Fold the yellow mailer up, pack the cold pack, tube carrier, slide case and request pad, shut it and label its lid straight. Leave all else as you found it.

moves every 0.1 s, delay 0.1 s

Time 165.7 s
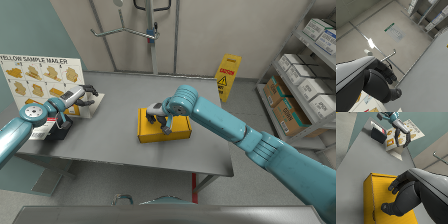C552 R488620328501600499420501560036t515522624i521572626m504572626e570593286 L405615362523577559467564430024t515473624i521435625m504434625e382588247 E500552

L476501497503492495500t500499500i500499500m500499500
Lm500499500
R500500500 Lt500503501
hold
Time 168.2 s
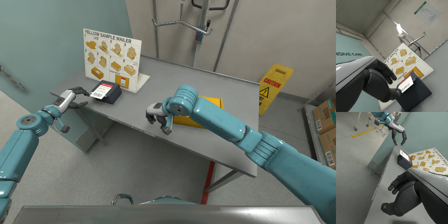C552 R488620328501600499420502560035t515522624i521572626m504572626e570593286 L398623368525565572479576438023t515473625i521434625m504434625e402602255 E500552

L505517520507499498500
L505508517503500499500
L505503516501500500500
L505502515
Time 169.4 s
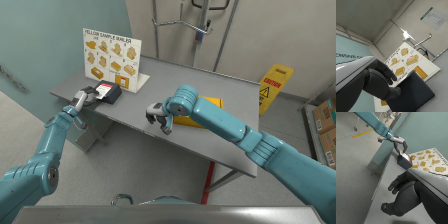C552 R488620328501600499420501560035t515522624i521572626m504572626e570593286 L402630379527557578482582446014t515467625i521438625m504438625e409600270 E500552

Lt500495500i500504500m500504500
Lt500495500i500504500m500505500
Lt500495500i500504500m500505500
Lt500495500i500504500m500505500
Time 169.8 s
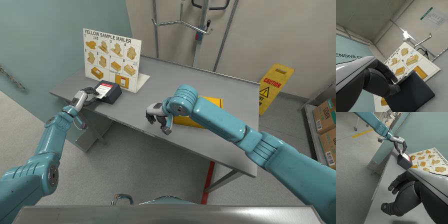C552 R488620328501600499420501560035t515522624i521572626m504572626e570593286 L402630379527557578482582446004t515461625i521442625m504443625e409600269 E500552

Li500505500m499500500
Lt500496499i500501500m500501500
L500501501t500492497i500504498m500503498
Lt501487495i499507497m501505498
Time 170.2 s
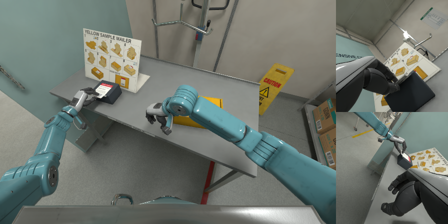C552 R488620328501600499420501560035t515522624i521572626m504572626e570593286 L402629379527557578482582446001t515459625i521444626m504444626e409600270 E500552

Lt501487495i499509496m500506497
hold
Lt501489496
hold
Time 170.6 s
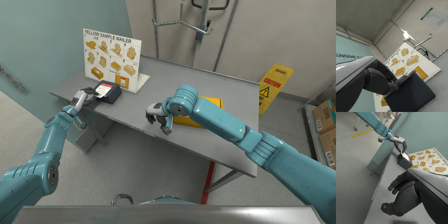C552 R488620328501600499420501560035t515522624i521572626m504572626e570593286 L402629380527557578482582446000t515457624i521445625m504444625e409599270 E500552

hold
R519499509500502500500t500502500i500497500m500499500 L499493500
R538497517500503500500t500506499i500495499m500498499 L499484501
R548497521500504500500t500501500i500498500m500499500 L499477500
R547497520500504501500m500499500 L499472499e487501486
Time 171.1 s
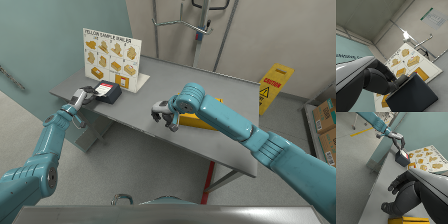C552 R498619332501600499422501562030t515525624i521569625m504571625e579591285 L402625380527557578482582446000t515456624i521445625m504445625e408600267 E500552

R546497520501504501500 L499465498e482498484
R547497521501504500500 L500459497
R548497522500504500500 L507460495
R547497521500504500500 L516467493500499500500
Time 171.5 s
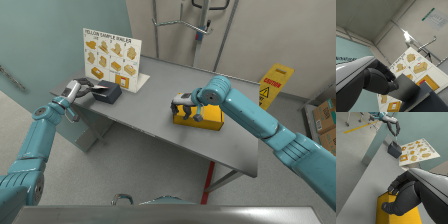C552 R518618341500600500425500567032t515523624i521570626m504571625e592588282 L402610379526557578482582446000t515456624i521445625m504445625e400599260 E500552

R546496521501504500500 L531480490501498501500
R546497520500504500500 L544491488
R542497518500503500500 L546497488501498500500
R537498517500503500500 L543497490502498500500
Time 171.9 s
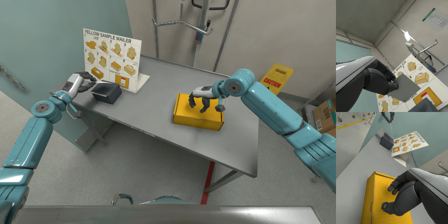C552 R537617350500600500429500571032t515523624i521570626m504571625e601583279 L416603375524557578482582446000t515456624i521445625m504445625e395599253 E500552

R535498516501503500500 L542497491e468471504
R539498518501503500500 L546497490502499500500e471468514
R544497520500504500500 L549501488500498501500e488481516
R547497520500504500500 L554501489500498501500
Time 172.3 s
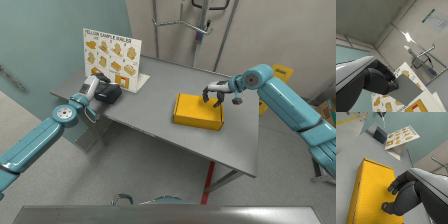C552 R553616357499600501432499574032t515523624i521570626m504571625e606580278 L435601370522555581483583448000t515456624i521445625m504445625e386589257 E500552

R547496521501504500500 L555499490500498501500
R546497521501504500500 L555499491501499501500
R541497518500504500500 L555499491501499501500
R524499510 L555498492
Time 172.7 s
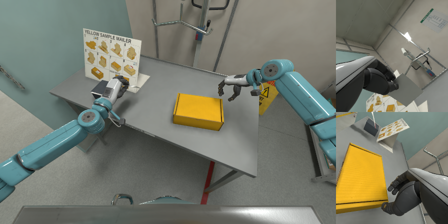C552 R573614366499600501437498577032t515523624i521570626m504571625e607576280 L457601366519555582483584448000t515456624i521445625m504445625e394593264 E500552

L555498493500499501500
L554499493
L555499494500500501500
L555499494501500501500t500491497m501505498
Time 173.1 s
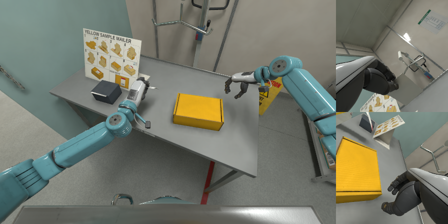C552 R577614367499600501438499578032t515523624i521570626m504571625e607575280 L481601363517555582483583448000t515456624i521445625m504445625e410599270 E500552

L555499494501499501500
R500500500 L555499495500499501500
L555499495500500501500
L555499495500501501500e545499511
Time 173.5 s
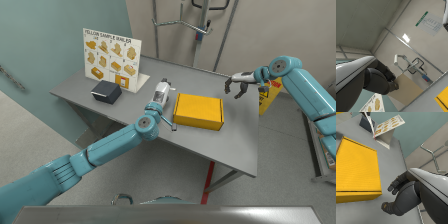C552 R577614367499600501438499578032t515523624i521570626m504571625e607575280 L504600361515555582482583448000t515456624i521445625m504446625e430603274 E500552

L554499495499501501500
L554500496499501502500e546492510
L555501495499502502500e543484516
L555501494498503502500e538476521
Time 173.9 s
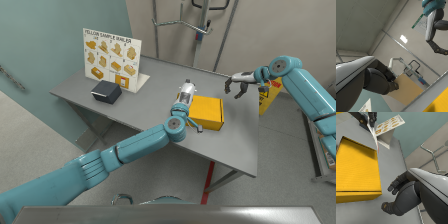C552 R577614367499600501438499578032t515523624i521570626m504571625e607575280 L527600359515555582480583448000t515456624i521445625m504446625e449599280 E500552

L547501494498504502500e533475520
L527501496e518485511
hold
hold
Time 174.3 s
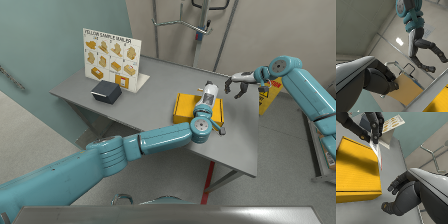C552 R577614367499600501438499578032t515523624i521570626m504571625e607575280 L543601357516557580476581447000t515456624i521445625m504446625e458592285 E500552

hold
hold
hold
R496500501 L499511499499497497500e504500498
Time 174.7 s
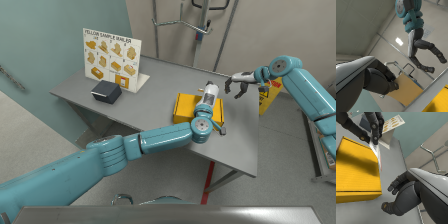C552 R577614367499600501438499578032t515523624i521570626m504571625e607575280 L543601357517557580476581447000t515456624i521445625m504446625e458592285 E500552

R492499503 L499521497499495493500e508499497
R490499504 L500522497499495494500e508497499
R491500504 L499518499499497496500e506496502
R491500504 L499515498e503499500
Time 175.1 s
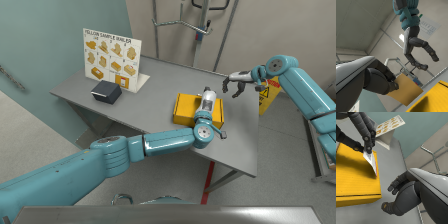C552 R573614368499600501438499578032t515523624i521570626m504571625e605575282 L542609356516557580486582445000t515456624i521445625m504446625e461592284 E500552

R490499504 L499513496e501503497
R487499503 L499513492e500505495
R483501503 L498513490
R474502504 L498514490
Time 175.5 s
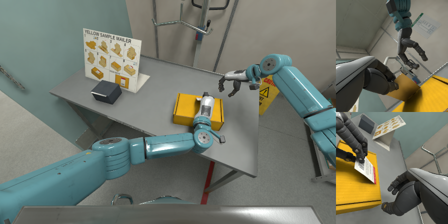C552 R568614370499600501438499578032t515523624i521570626m504571625e603576284 L542615353516557580486582444000t515456624i521445625m504446625e460593283 E500552

R465504503 L498515491
R457507502 L498516493
R456509500 L499516495
R465513496 L500517496
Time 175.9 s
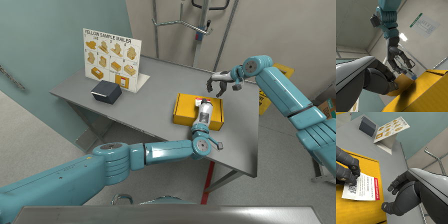C552 R551617371499600501438499578032t515523624i521570626m504571625e595579288 L541621350516557580486582444000t515456624i521445625m504446625e461596280 E500552

R478518492 L500516497
R490521491 L500510498
R495521491
R498518494 L500501500
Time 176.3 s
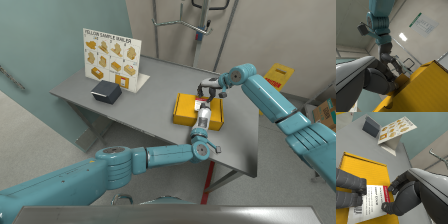C552 R545625368499600501438499578032t515523624i521570626m504571625e593583285 L541626349516557580486582444000t515456624i521445625m504446625e462596278 E500552

R500514497
R501509499
R501509499500500500500
hold
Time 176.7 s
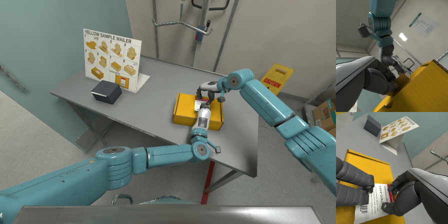C552 R545627367499600502438498578032t515523624i521570626m504571625e593584285 L541626350516557580486582444000t515457624i521445625m504446625e462596278 E500552

R501509499i500501499
L500499500
Lt500495499i500504499m500503499
Ri500501500 L500497500t500499500i500499500m499500500
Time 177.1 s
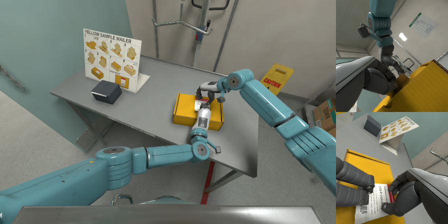C552 R545627367499600502438498578033t515523624i521570625m504570625e593584285 L541626349516557580486582444000t515457624i521446625m504446625e462596278 E500552

Rt500505500i500498500m500499500 L500497500t500501500m500499500
Rt501509499i500495500m500498500 L500497500t500501499i500498500m500498500
Rt501511498i500494499m500497499 L500497500t500502499i500497500m501497500
Rt501510498 L500497499t500501499i500496500m500496500
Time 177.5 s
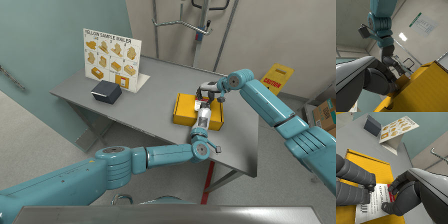C552 R545627367499600502438498578028t515524624i521566625m504569625e593584285 L541625350516557580486582444002t515461625i521444625m504444625e462596279 E500552

Rt500507499i500499500m500499500 L500497497t500507499i500494500m500495500
Rt500498500i500505501m500502501 L499498494t500507499i500496500
Rt499497501m500503501 L499498491t499505499i500498501
Rt498497501i500505501 L499498489t499503499
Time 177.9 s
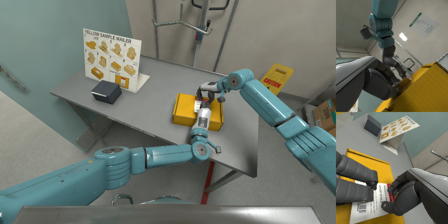C552 R545627367499600501438498578030t518522624i521568625m504568624e593584285 L541625348516557580486582444015t515469624i521438625m504439625e461597278 E500552

Ri500504501m500503501 L499499489
Rt495502500m500503501 L499500489
Rt493504500 L500499490t499500500
Rt491506499m499500500 L500499492
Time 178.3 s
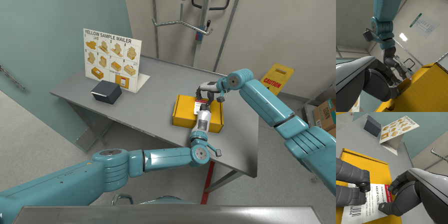C552 R544627367499600501438498578037t519519625i521570625m504571625e593584285 L540624345516557581486582445016t516470624i521438626m504439625e459598277 E500552

Rt491507499
Lt499499500
Rt493506499
Rt494506499m501499500 Lt499498500
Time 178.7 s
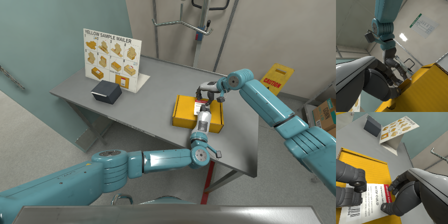C552 R544627367499600501438498578034t515522625i521571625m503571625e593584285 L540624344517557580486582445016t515469624i521438626m504439625e459599277 E500552

L500500498t500498500
L499500498
L499500497
Rt498503500i501499500 L499500497
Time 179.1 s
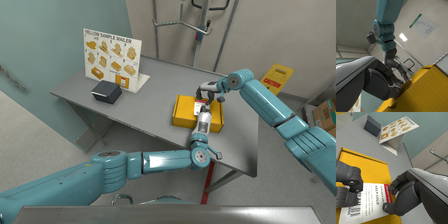C552 R544627367499600502438498578031t512524624i521571625m504570625e593584285 L540624342516557580486582444014t515468624i521438626m504439625e458599277 E500552

Rt499503500
Rt500502500
Rt501502500i500499500 L501500501
Rt501501500
Rt502501500
Ri499499500
Rt502501500i499499500
Rt503500500i499499500 L501501502
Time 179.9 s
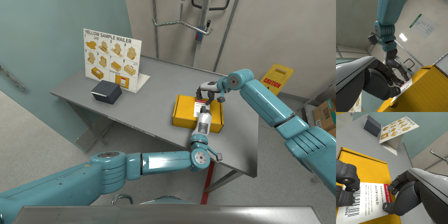C552 R545627367499600502438498578030t513525624i521570625m504570625e593584285 L540624342516557580486582444014t515468624i521439626m504439625e458600277 E500552

hold
Rt504500500
hold
Rt504500501
Rt505500501
R500506496t505495501i499505500m500505500 L489498501t500505500i500495500m500495500
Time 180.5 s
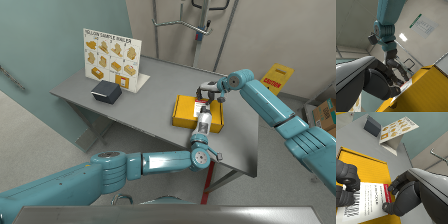C552 R545627368499600502438497578030t514524624i521570625m504570625e593584285 L540624342516557580486582444014t515468624i521439626m504439625e458599276 E500552

R499501492t505493501i499506500 L469493500t500511500i500489500m500489500
R497497487t505492501i500506500 L453489502t500516500i500485500m500486500
R496494483t502493500 L449487506t501518500i500483500m500482500e447499508
R496494479t498499500i501501500 L450485511t501518500i500482500m500483500e450493509
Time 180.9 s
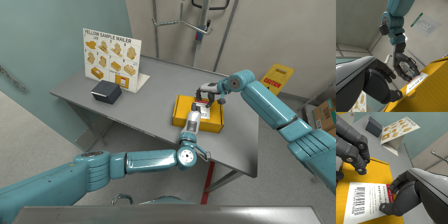C552 R544625362499600502438498578043t519517625i521576625m504575625e596585282 L523619343517558580486582444044t515483625i521423626m504424625e440601278 E500552

R495497475t497501500i501499500 L452485514t500513500m500487500e452491507
R495500473t497502500 L452485515e454489505
R494501473 L452484515m500497500e455486503
R496504480 L462487511
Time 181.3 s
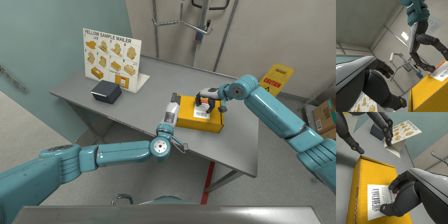C552 R541625351499600502438498578042t516518625i521575625m504575625e601587276 L503613349516558580486582444069t515495625i521411626m504411625e420596281 E500552

R498509489 L481494506
R501504496t500495500i500505500m500505500
R504489499t500489500i500511500m500511500
R513477500t500487500i500513500m500513500
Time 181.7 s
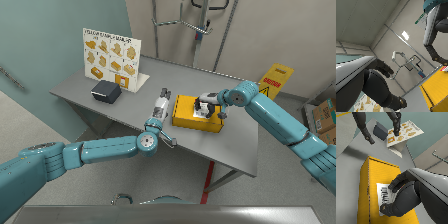C552 R541625348499600502438498578051t515514625i522580626m504580625e602587274 L498611350516557580486582444070t515496625i521411626m504411625e415594280 E500552

R527475500501500501500
R540477500502500502500
R547480499502500502500
R549480499502500502500e530477481
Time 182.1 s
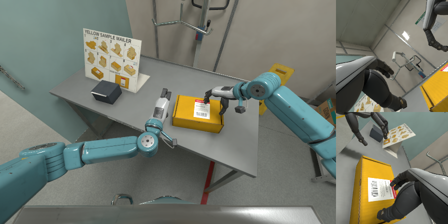C552 R556615348497600504438495578069t515505625i522589626m504589625e612581269 L498611350516557580486582444070t515496625i521411626m504411625e415595281 E500552

R549480499502500502500
R539484500502500502500
R519493500
R504498500 L500500500
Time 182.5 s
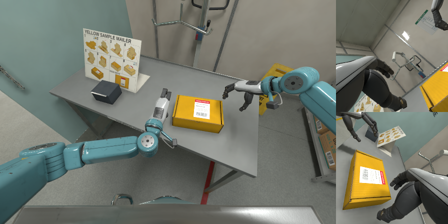C552 R571608348494600507438491578069t515505625i522589626m504589625e620574263 L498611350516557580486582444070t515496625i521411626m504411625e415595281 E500552

hold
R500500500
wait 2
R500501500
L500500499
R500501500
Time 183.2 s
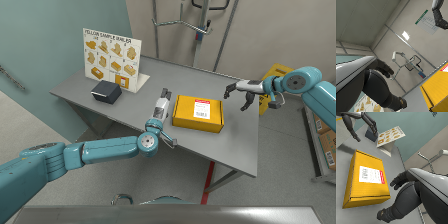C552 R572608348494600507438491578069t515505625i522589626m504589625e620574263 L498611350516557580486582444070t515496625i521411626m504411625e416595280 E500552

hold
L499500500
hold
hold
hold
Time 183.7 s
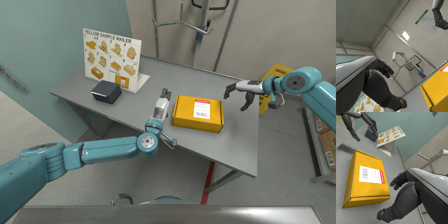C552 R572609348494600507438491578069t515505625i522589626m504589625e620574263 L498611350516557580486582444070t515496625i521411626m504411625e415595280 E500552

hold
hold
hold
hold
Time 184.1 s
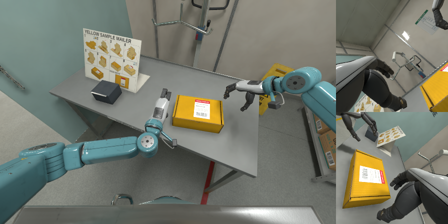C552 R571609348494600507438491578069t515505625i522589626m504589625e620574263 L498611350516557580486582444070t515496625i521411626m504411625e415595280 E500552

hold
hold
hold
hold
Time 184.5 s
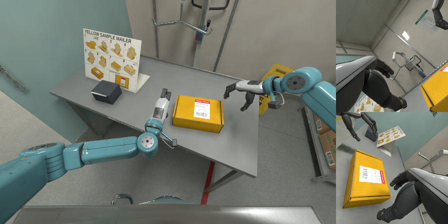C552 R571609348494600507438491578069t515505625i522589626m504589625e620574263 L498611350516557580486582444070t515496625i521411626m504411625e415595280 E500552

done
